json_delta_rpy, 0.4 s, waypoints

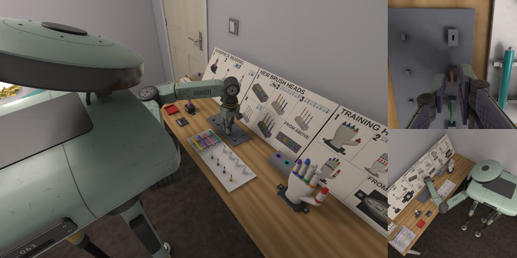R 662 141 53, 0 0 -100, -99 12 0, 16. Base. Camera 123 -383 723, 40 63 -67, 81 -58 -7

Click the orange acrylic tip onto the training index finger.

{"arm": {"position": {"x": -0.1, "y": 0.2, "z": 0.1}, "rotation": {"roll": 0.0, "pitch": 0.0, "yaw": -0.5}, "grip": 0.00}, "base": {"forward": 0.1, "left": 0.0, "turn_left": 0.0}}
